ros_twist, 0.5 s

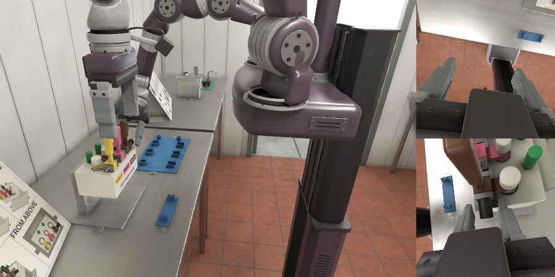R 492 -59 193, 0 64 -77, 100 0 -1, 40. L 349 298 428, 0 -1 -100, 0 -100 1, 94. Base. Camera 136 756 624, 10 -89 -44, -99 -12 2

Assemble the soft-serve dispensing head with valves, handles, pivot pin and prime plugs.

right_twist: {linear: {x: -0.001, y: -0.026, z: 0.032}, angular: {x: 0.00, y: 0.00, z: 0.00}}
right_gripper: {position: 0.040}
left_twist: {linear: {x: 0.000, y: 0.001, z: 0.000}, angular: {x: 0.00, y: 0.00, z: 0.00}}
left_gripper: {position: 0.094}
cmd_vel: {linear: {x: 0.000, y: 0.000}, angular: {z: 0.000}}
